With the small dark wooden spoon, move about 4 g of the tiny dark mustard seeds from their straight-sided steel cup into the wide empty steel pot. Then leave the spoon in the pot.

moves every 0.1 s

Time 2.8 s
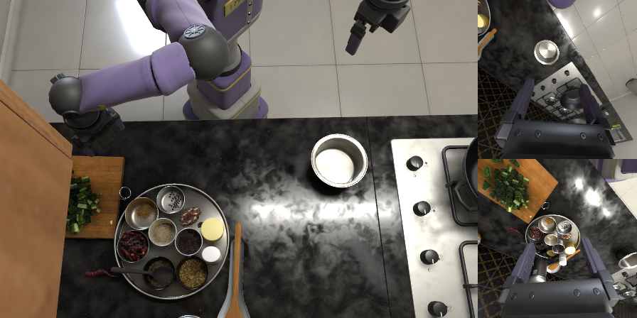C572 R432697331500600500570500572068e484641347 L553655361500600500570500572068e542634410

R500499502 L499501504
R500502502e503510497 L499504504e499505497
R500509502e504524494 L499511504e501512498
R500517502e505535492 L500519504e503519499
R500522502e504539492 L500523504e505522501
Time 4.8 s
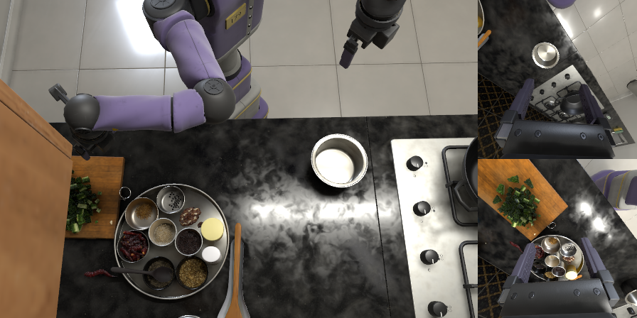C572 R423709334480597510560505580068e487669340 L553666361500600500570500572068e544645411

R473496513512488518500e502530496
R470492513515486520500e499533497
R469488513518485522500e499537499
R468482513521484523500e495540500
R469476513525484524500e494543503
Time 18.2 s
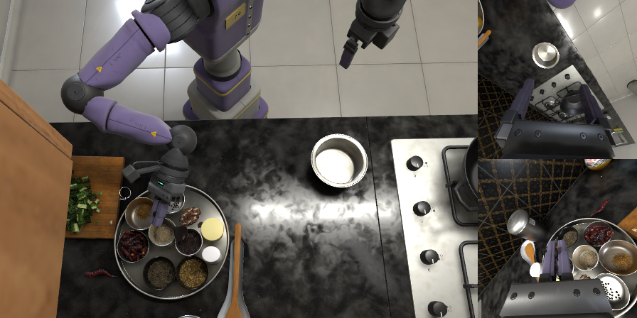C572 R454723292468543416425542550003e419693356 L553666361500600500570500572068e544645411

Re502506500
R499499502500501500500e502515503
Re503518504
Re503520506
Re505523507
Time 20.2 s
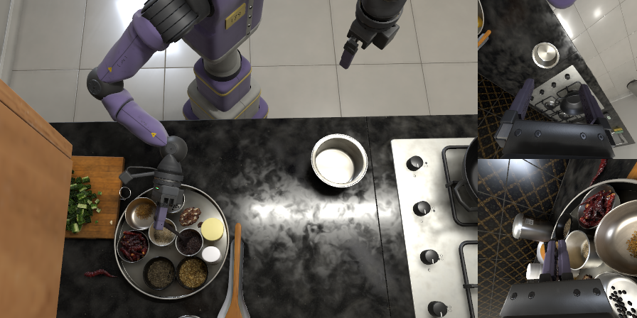C572 R451746294481526405454583532003e420719376 L553666361500600500570500572068e544645411

R491503508489500485500
R492505507489500485500
R493506507489500484500
R493505506490500484500
R493502506490500484500e507508512
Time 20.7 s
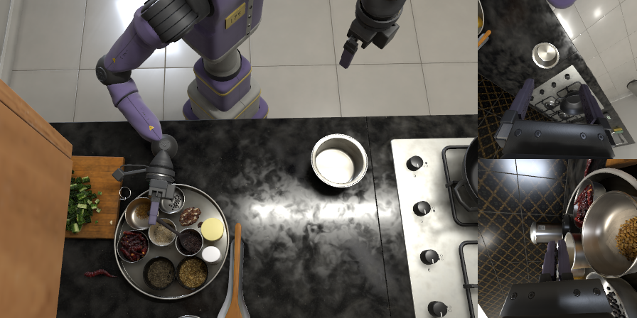C572 R447749297487511401482597513003e423725387 L553666362500600500570500572068e544645411

R494499505489500485500e507507509
R495496505489500485500e508507507
R497495504491500486500e506506504
R499496503494500491500
R500497501497500496500
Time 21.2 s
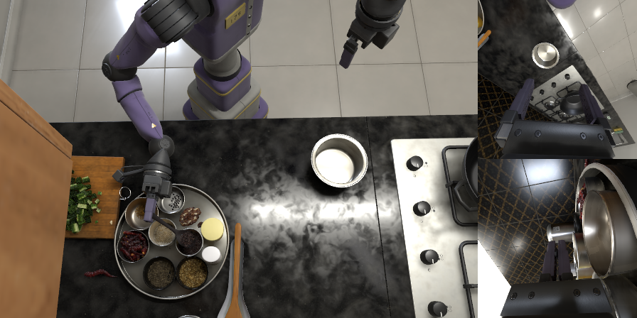C572 R445747298488498401504600498003e425728392 L553666362500600500570500572068e544645410

hold
hold
hold
hold
hold
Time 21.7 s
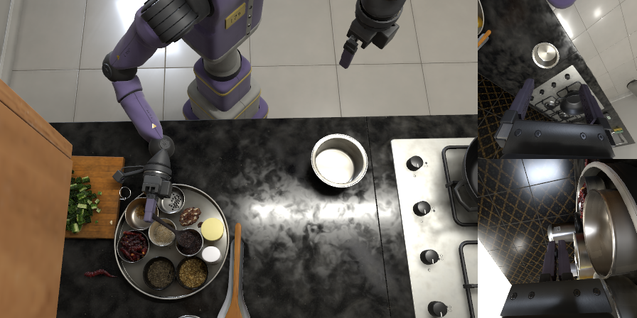C572 R445747298488498401505600497003e426728391 L553666362500600500570500572068e544645410

hold
hold
hold
hold
hold
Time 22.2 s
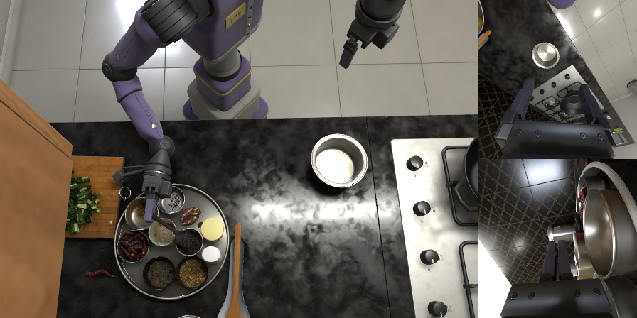C572 R445747298488498401505600497003e426728391 L553666362500600500570500572068e544645410

hold
hold
hold
hold
hold
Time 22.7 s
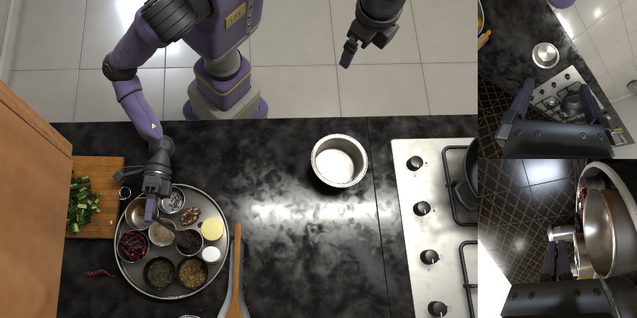C572 R445747298488498401505600497003e426728391 L553666362500600500570500572068e544645410

hold
hold
hold
hold
hold
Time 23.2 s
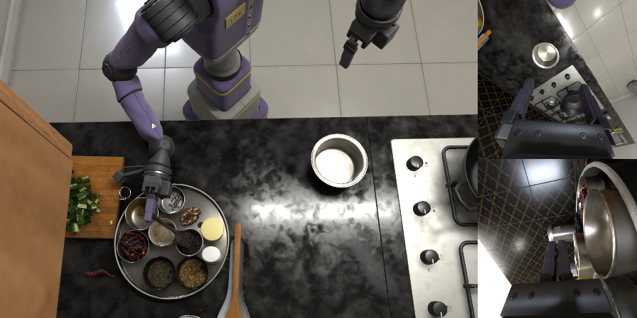C572 R445747298488498401505600497003e426728391 L553666362500600500570500572068e544645410

hold
hold
hold
hold
hold
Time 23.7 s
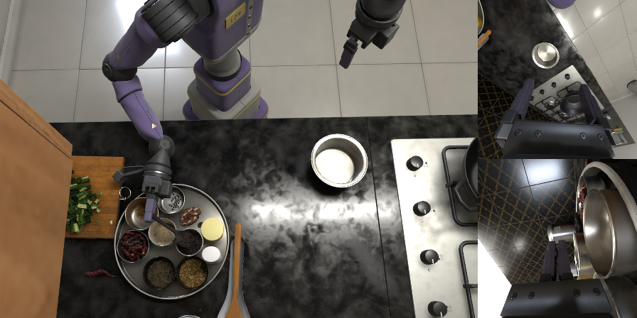C572 R445747298488498401505600497003e426728391 L553666362500600500570500572068e544645410

hold
hold
hold
hold
hold
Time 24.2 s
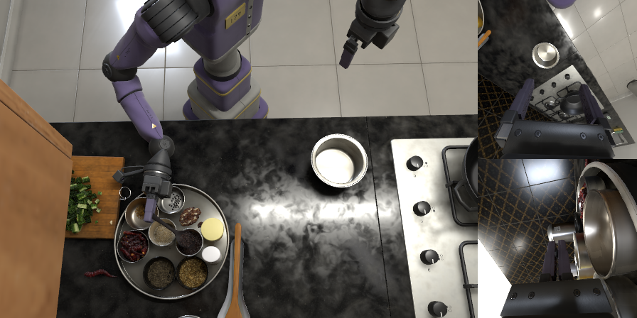C572 R445747298488498401505600497003e426728391 L553666362500600500570500572068e544645410

hold
hold
hold
hold
hold
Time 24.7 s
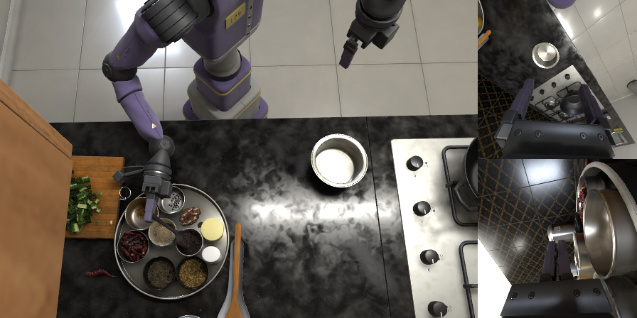C572 R445747298488498401505600497003e426728391 L553666362500600500570500572068e544645410

hold
hold
hold
hold
hold
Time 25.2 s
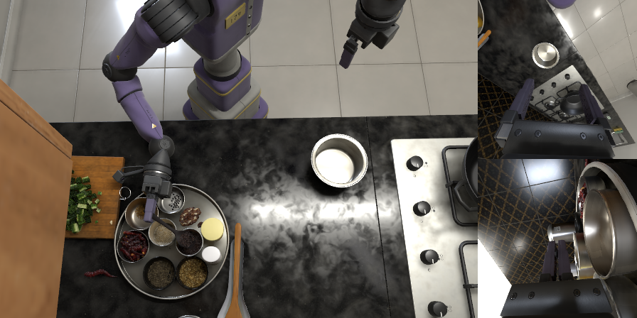C572 R445747298488498401505600497003e426728391 L553666362500600500570500572068e544645410

hold
hold
R501496502
R502492503499499501500
R505490504499498501500
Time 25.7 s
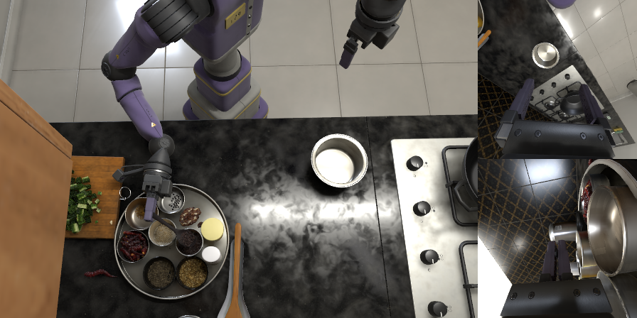C572 R446745298489497401504600497003e425728392 L553666362500600500570500572068e544645410

R508488504499497502500
R512488505499495502500
R516490506499494502500
R521492508499493502500
R524494509499491501500
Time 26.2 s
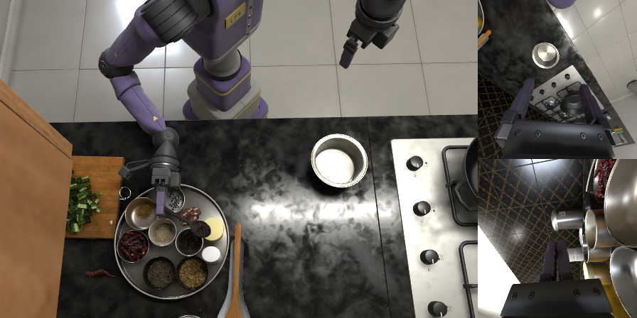C572 R454740301500496400501600496003e424727393 L553666362500600500570500572068e544645410

R526496509499490501500
R527497509500490501500
R528498509500490501500
R528498509500490501500
R529498509500489501500
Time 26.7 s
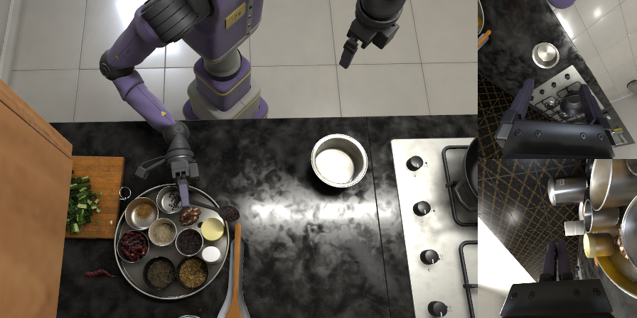C572 R470740305519496402499600496003e424727392 L553666362500600500570500572068e544645410

R530498508500489501500e501500490
R530498508501490501500
R530498509501490501500
R530498509500490500500
R530498509500490500500
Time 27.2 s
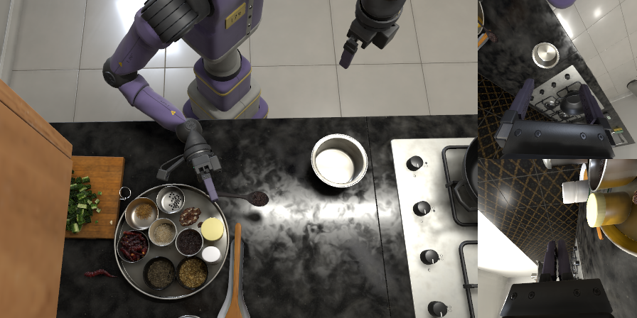C572 R487739309537497407499600497003e426728388 L553666362500600500570500572068e544645411

R531498509500490501500
R532498509500490501500
R532498509501489501500
R532498509501489501500
R533498509500490501500
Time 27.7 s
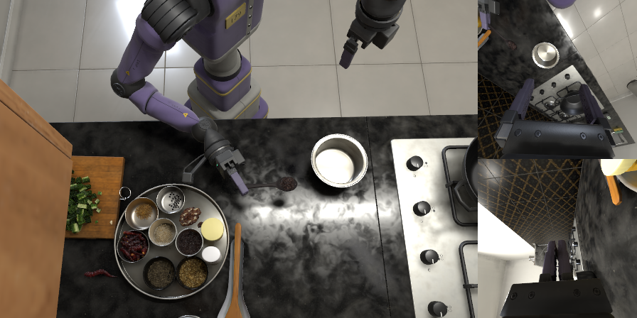C572 R504738313554499416497600497003e430730383 L553666361500600500570500572068e544645411

R533498509500490500500
R533498510501490500500
R534498510501490501500
R534499510500489501500
R534499510501489500500
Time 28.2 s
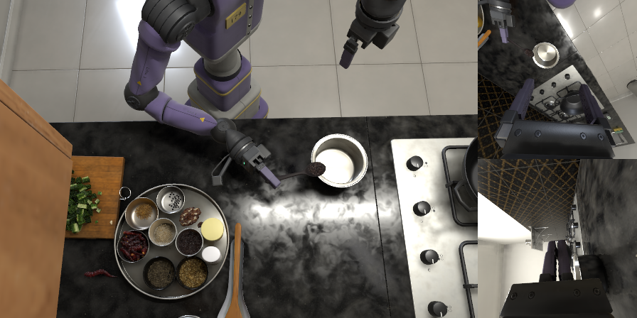C572 R523738317569500428497600497003e439733376 L553666361500600500570500572068e544645411

R532500509501491500500
R529500509501492500500
R524500508501493499500
R519500506501494499500
R517501506501495499500
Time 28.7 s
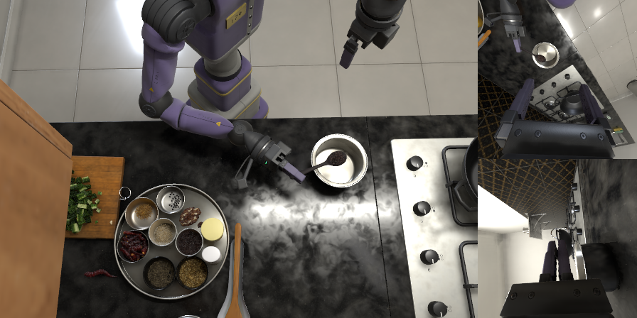C572 R537738321578500437499600499003e447734371 L553666361500600500570500572068e544645411

R516501506501495498500
R509500504
hold
R500499502
hold
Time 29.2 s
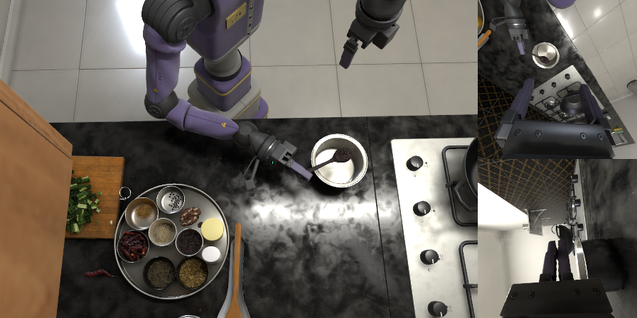C572 R541739322580500440500600500003e450735371 L553666361500600500570500572068e544645411

hold
hold
hold
hold
hold
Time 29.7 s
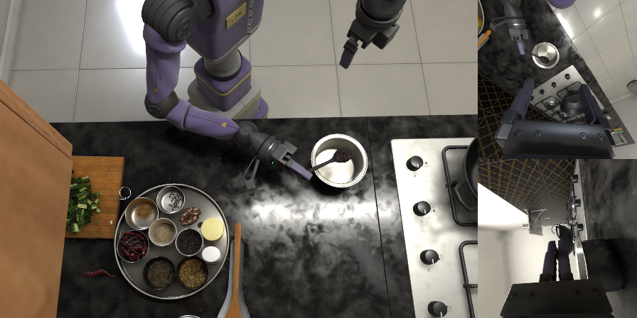C572 R541739322580500440500600500003e451735371 L553666361500600500570500572068e544645411

hold
hold
hold
hold
hold
